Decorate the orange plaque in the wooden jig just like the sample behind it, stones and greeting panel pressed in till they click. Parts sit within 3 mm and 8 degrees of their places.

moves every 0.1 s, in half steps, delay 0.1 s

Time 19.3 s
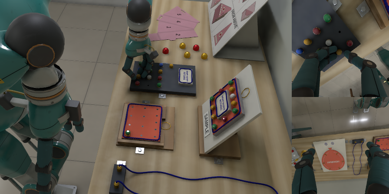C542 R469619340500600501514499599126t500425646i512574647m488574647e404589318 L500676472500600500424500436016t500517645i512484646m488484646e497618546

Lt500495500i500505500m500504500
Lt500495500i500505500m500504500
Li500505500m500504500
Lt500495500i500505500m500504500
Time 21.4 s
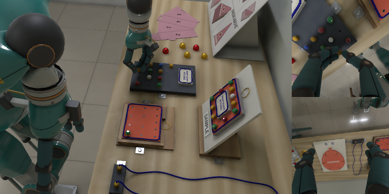C542 R469619340500600501514499599126t500425646i512574647m488574647e404589318 L500669472500600500424500436006t500512645i512489646m488489646e497614546

L497498456
L496498432
L493500414
L490502406
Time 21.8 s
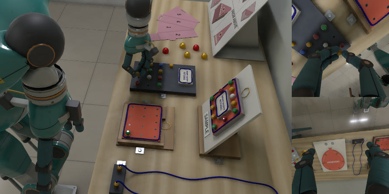C542 R469619340500600501514499599126t500425646i512574647m488574647e404589318 L500669461500600500424500436006t500512645i512489646m488489646e502615532

L490500406
L490500406
L490500406
L492500406
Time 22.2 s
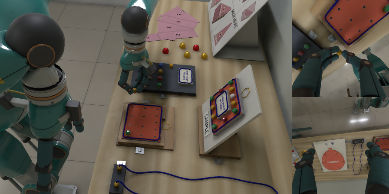C542 R469619340500600501514499599126t500425646i512574647m488574647e404589318 L498669442500600500424500435006t500512645i512489646m488489646e505616516

L493500410
L492500420
L494500436
L497504456
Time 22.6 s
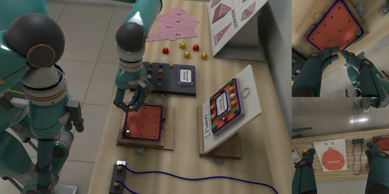C542 R469619340500600501514499599126t500425646i512574647m488574647e404589318 L496669423500600500424500436006t500512645i512489646m488489646e504616496

L497510474
L499518488
L500522498
L500514502
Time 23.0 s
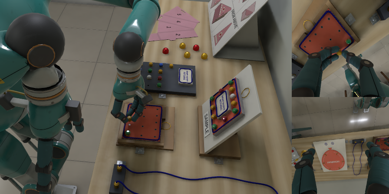C542 R469619340500600501514499599126t500425646i512574647m488574647e404589318 L496672416500600500424500435006t500512645i512489646m488489646e502618490

L500504500
hold
hold
L500502502
L500504502
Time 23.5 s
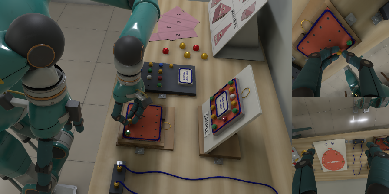C542 R469619340500600501514499599126t500425646i512574647m488574647e404589318 L496673416500600500424500435006t500512645i512489646m488489646e502618490

L500510502
L500514500
L500510500
hold
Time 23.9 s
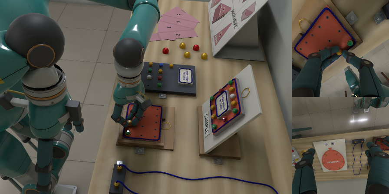C542 R469619340500600501514499599126t500425646i512574647m488574647e404589318 L496675416500600499424499436006t500512645i512489646m488489646e502619490

hold
Lt500499500i500501500m500501500
Lt500501500i500501500m500501500
Lt500502500i500498500m500498500
Lt500503500i500497500m500497500
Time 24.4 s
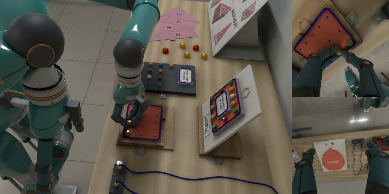C542 R469619340500600501514499599126t500425646i512574647m488574647e404589318 L496675417500600499424499436006t500512645i512489647m488488647e502619491

Lt500505500i500495500m500495500
hold
Lt500505501m500498500
Lt500504501
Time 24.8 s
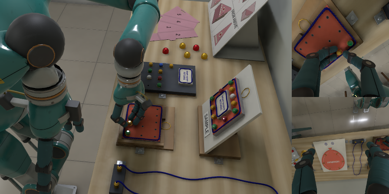C542 R469619340500600501514499599126t500425646i512574647m488574647e404589318 L496675417500600499424500435014t500515644i512484647m488484647e502619491

L500494500t500504501
L500480500
L509476507495500507500
L525488519486500518500t500499500
L529504523484500520500t500499500
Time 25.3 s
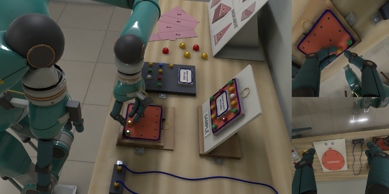C542 R469619340500600501514499599126t500425646i512574647m488574647e404589318 L497671418496600497424495436017t500518645i512484647m488484647e503619495

L518514514
L502526502
L498542498500500500500
L500550500
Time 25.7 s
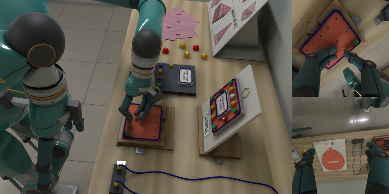C542 R469619340500600501514499599126t500425646i512574647m488574647e404589318 L500673420489599490424486436015t500516644i512484647m488484647e504622499

L504548503t500504503
Lt500506505
L507546505t500507506
Lt500508507
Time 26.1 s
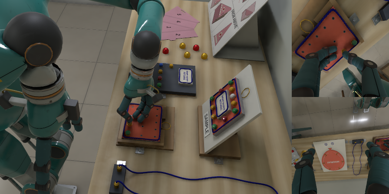C542 R468619341500600501514499599126t500425646i512574647m488574647e404589318 L499674419488599488424483437012t500513641i512484647m488484647e504623500

L507524505513498490500
L504488503522498479500t500509507
L503474512521498477500t500508506
L508478529512500484500t500505503
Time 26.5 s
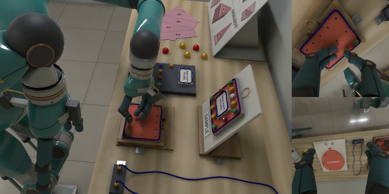C542 R469619340500600501514499599126t500425646i512574647m488574647e404590318 L500673420493600495424491436017t500518647i512484647m488484647e504620497

L520488560t500497498
L529498585t500495496
L532500597e506492596
L532500599t500498498
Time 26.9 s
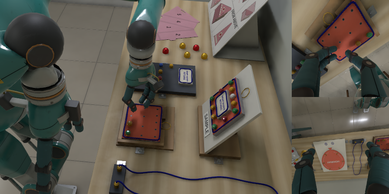C542 R469619340500600501514499599126t500425646i512574647m488574647e404589318 L504670432500600500424500436019t500520647i512484647m488484647e505616506

L533500601
L535500600
L535502600
L535502600
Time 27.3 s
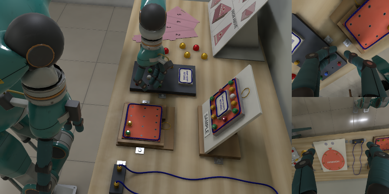C542 R469619340500600501514499599126t500425646i512574647m488574647e404590318 L512670457500600500424500436017t500518645i512484647m488484647e502615533

L531500591
L526500577
L519506558
L513514539
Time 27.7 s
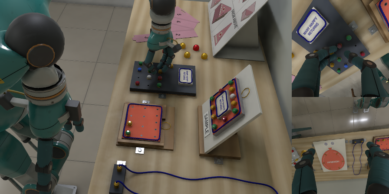C542 R469619340500600501514499599126t500425646i512574647m488574647e404590318 L518670474500600500423500436017t500518645i512484647m488484647e498614545

L506520519
L503524506
L500524502
L500522500
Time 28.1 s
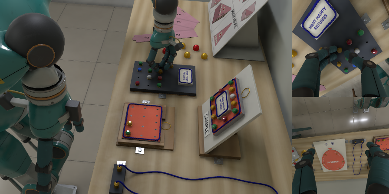C542 R469619340500600501514499599126t500425646i512574647m488574647e404590318 L519674479500600500423500436017t500518645i512484647m488484647e495616550

L500514500
hold
hold
Lt500495500i500505500m500505500
hold
